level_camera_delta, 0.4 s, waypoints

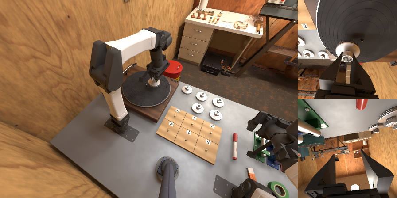R 511 529 233, 39 45 81, -90 1 43, 75. L 30 488 497, 17 97 17, -73 0 68, 29. Camera 1456, 0 81 59, 100 0 0

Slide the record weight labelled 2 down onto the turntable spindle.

R500500500 L459509509500485500490
